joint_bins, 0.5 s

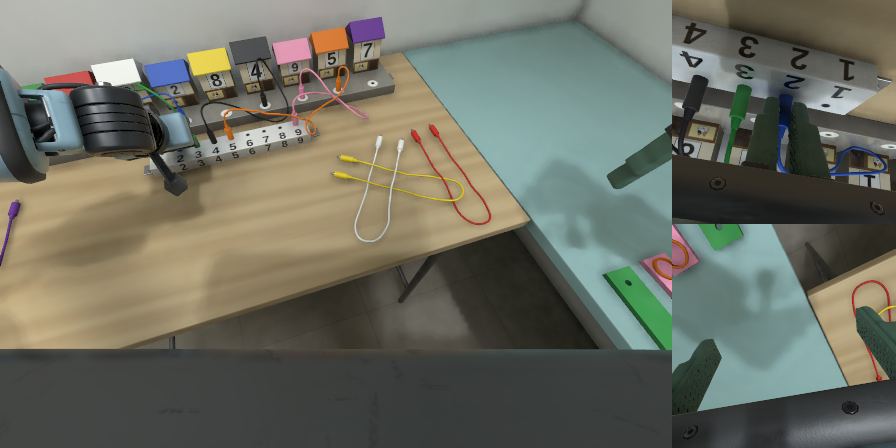R joints 115 77 -62 120 96 -105 38, 428 -391 185, 8 1 -100, -7 100 1, 110. L joints 136 50 -121 110 46 -64 95, 614 310 46, 61 20 -77, -31 95 0, 10. Torso joints 299. Base. Head 0 60. Camera 213 0 442, 50 0 -87, 0 -100 0

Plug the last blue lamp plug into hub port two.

128 128 128 128 128 128 128 255 128 128 128 129 128 128 128 59 128 128 128 128 128 128
